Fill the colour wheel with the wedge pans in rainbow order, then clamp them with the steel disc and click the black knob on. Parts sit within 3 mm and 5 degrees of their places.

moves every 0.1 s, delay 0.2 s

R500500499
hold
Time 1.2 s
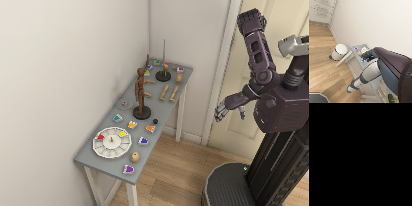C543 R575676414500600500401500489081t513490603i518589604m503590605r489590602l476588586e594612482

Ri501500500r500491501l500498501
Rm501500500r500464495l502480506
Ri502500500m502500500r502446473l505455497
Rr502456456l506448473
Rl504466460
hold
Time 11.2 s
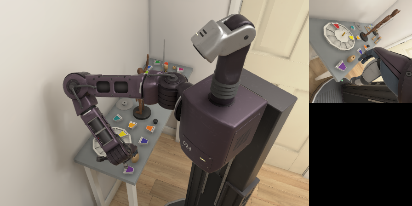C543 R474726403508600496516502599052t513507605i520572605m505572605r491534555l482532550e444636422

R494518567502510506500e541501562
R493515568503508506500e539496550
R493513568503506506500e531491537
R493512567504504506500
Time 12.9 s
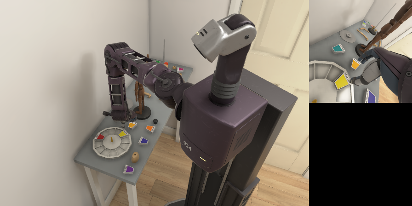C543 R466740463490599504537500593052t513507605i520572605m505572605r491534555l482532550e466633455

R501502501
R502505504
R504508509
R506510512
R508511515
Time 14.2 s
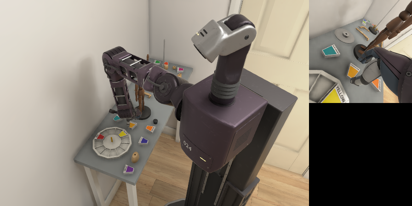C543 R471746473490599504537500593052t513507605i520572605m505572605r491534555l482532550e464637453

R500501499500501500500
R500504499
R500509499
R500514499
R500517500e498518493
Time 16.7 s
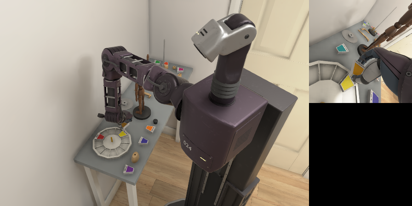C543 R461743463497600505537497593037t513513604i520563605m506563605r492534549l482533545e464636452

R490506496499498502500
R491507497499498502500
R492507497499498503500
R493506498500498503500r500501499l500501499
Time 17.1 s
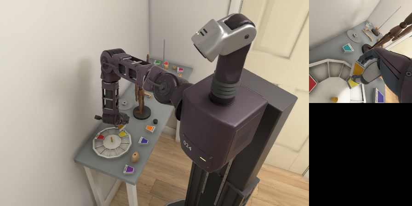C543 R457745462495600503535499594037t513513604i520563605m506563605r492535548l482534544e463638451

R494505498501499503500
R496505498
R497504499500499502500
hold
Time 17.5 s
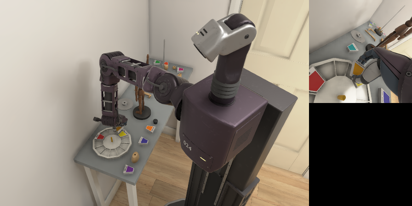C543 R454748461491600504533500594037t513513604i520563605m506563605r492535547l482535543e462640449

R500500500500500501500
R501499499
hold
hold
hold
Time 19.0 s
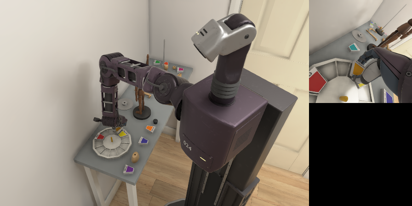C543 R454749462490599503533500594037t513513604i520563605m506563605r492536547l482535543e462641449

R501510499
R501508499
R500505499
hold
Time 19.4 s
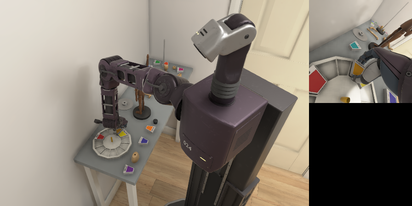C543 R454752462490599503533500594037t513513604i520563605m506563605r492536547l482535543e461644447

hold
R501500499
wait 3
Rt500510499i500495500m499495499
R500499499t500499500i500499500m500499500
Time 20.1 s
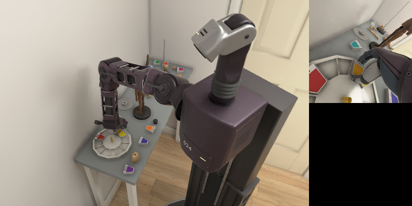C543 R454753462490599503533500594037t513513604i520563605m506563605r492536547l482535543e461645447

Rt500498500i500502500m500502500
Rt500496500i500504500m500504500
Rt500496500i500507500m500507500r500500501l500500501
Rm500506500r500499505l501498502
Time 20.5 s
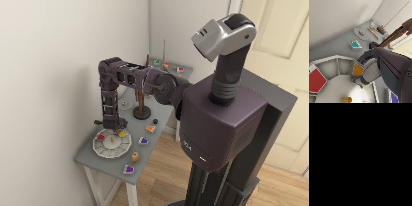C543 R454753462490599503533500594042t513510604i520565605m505565605r492536547l482535543e461645447

R501499499t500499500i500503500r500499504l500498504
Rm500501500l500499503
Rt500501500r500498503l500500502
Rl500501503
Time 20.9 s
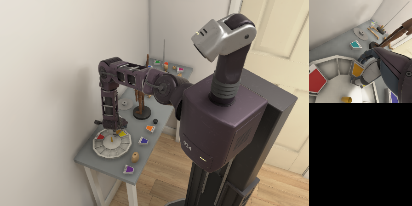C543 R454753462490599503533500594050t513508604i520570605m506570605r492535551l482533546e461645447

R500497499r500499503
R501493500r500501503l501500503
R500487501501502499500
R500483504501505499500
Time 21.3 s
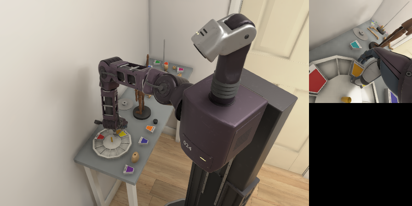C543 R454752462490599503533500594049t513508604i520570605m505570605r492533554l482534549e461644447

R499482508501507500500t500498500i500503500m500502500
R499485514501508501500
R499489520501509502500t500498500m500502500
R498493524502510503500
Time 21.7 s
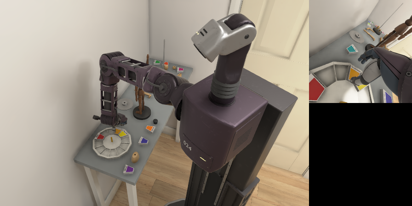C543 R454746465490599505540499592052t513507604i520572606m506571605r492534556l483533550e462639450

R498496527502510504500
R497499528503510505500
R497502527503510506500
R496504524503510505500
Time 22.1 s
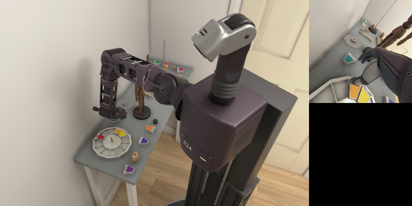C543 R452744476486599509552499585053t513506604i520573605m506572605r492534556l483533550e464637452

R496504520503508504500
R496504515502506504500
R497503510502504503500
hold
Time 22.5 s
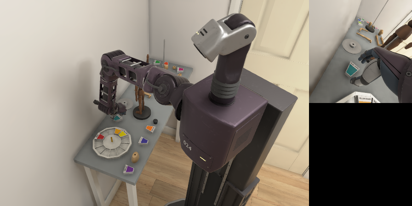C543 R450746485482597514561500579053t513506604i520573605m506572605r492534556l483533550e463640451

hold
hold
R501501498
R501503498
R502509498
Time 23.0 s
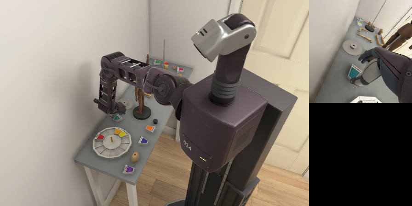C543 R450747486481597515563500578053t513506604i520573605m506572605r492534556l483533550e463642450

R502514498
R501517498
R501516499t500505500i500495500m500495500
R501512499
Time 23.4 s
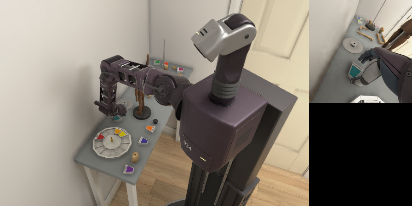C543 R450751486481597515563500578053t513506604i520573605m506572605r492534556l483533550e462646448

R501506499t500505500m500495500
R500502499t500505500i500495500m500495500
Rt500504500i500495500m500495500
Rt500504500i500495500m500495500
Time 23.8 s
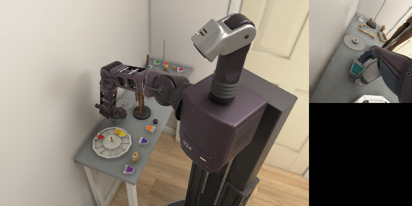C543 R450755486481597515563500578043t513512605i520567605m505566605r492534556l483533550e462650446

R501498498t500499500i500500499m500497500
R502490497499502500500t500507499i500497499m500497499r500500499l500500499
R504480495499504500500t501514498i499494499m500495498r500500497l500500498
R507474491498508499500t501520496i499491499m499493497
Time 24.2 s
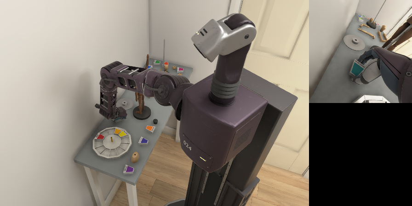C543 R451754485481597515563500577040t513512605i520565605m506563606r492534556l483533550e462649447

R510475485497511499500m499492497l500500498
R512478479496515498500i499491499m500490498r500500498l500500498
R514482475496518498500i499490499m500490498r500500498
R513486470495522497500t501518497r500500498l500500498
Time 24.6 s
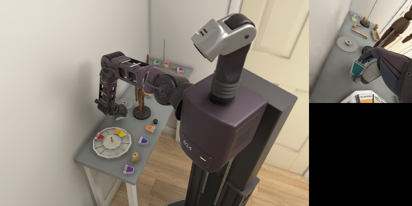C543 R454745481484598514573502568037t512514604i520564605m505564605r492534553l482533548e463639451

R512490467495525497500r500500498
R510493464495528497500
R509496463495530498500t502519496i500491498r499500498l500501498
R507498463496531498500
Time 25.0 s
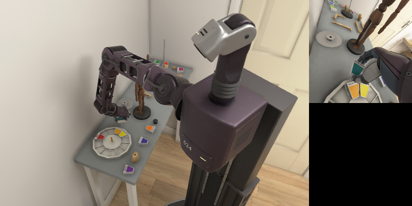C543 R459741469492599512591503541037t512514605i520564605m505563605r492534550l482533546e464635453

R505501462497532499500
R503503462499533499500i499492499r500501499l500501498
R501505462500532499500
R500506463501532499500
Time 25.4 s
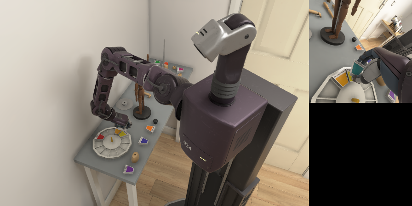C543 R461741455498599510600502500037t513514605i520564605m505563605r491534549l482535544e463636452

R499507466503531499500
R497509469504529498500r500501499
R496509472505526497500e491513488
R495509475505523496500
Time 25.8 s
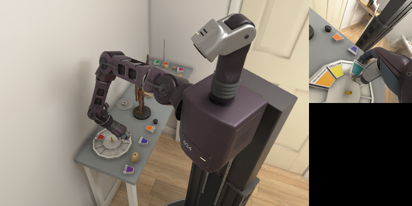C543 R461744442505599513592501460037t513514604i520564605m505563605r492535548l482535543e462640449

R493508479505520496500
R495507485504515496500
R496506490503511497500
R498504494502506498500
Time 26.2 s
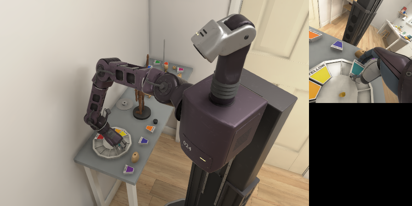C543 R459747434514598517577500437037t513514604i520564605m505563605r492535547l482535542e459645445

hold
hold
hold
R501499499500501501500
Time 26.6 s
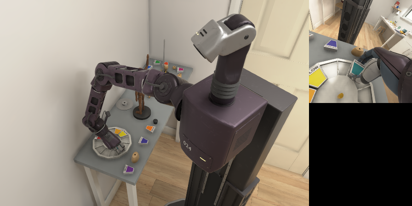C543 R458748433517597518574500433037t513514604i520564605m505563605r492535547l482535542e458647443

R500500499500503501500
R500502499500504500500
R500505499500505500500
R501508499
R501510499
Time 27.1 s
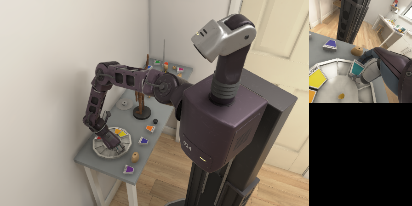C543 R458749432517597517571500429037t513514604i520564605m505563605r492535547l482535542e458647443

R501509499
R500506499
hold
hold
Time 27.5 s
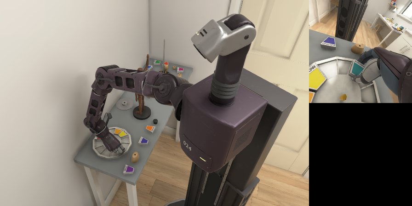C543 R458753432518597517570500428037t513514604i520564605m505563605r492535547l482535542e458650441

R501500499
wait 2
Rt500510499i500495500m500495499
R501499499t499500500i500500501m500500501
Rt500498500i500502500m500502500
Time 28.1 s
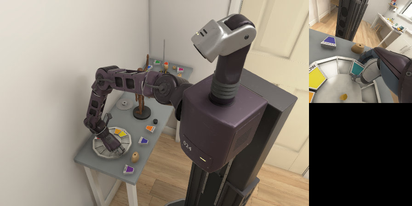C543 R458753432517597517570500428037t513514605i520564606m505563605r492535547l482535542e458651441

R500498499500501500500t500496500i500504500m500504500
R500493500499503500500t500495499i500506499m500507499r500500501l500500501
R501487500497506501500t500496500l500498504
R503481500494512503500t500498500i500502500r500499505l500499503
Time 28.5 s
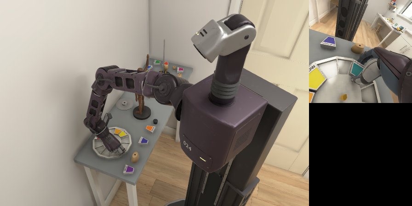C543 R458752432518597516569499427045t512510605i520568606m505567605r492535547l482535543e458650442

R506478500491517505500t500498500i500503500m500503500r500499504l501498505
R509479499490522505500
R511484497490524506500r500500502l501499503
R513488495492527505500r500500502
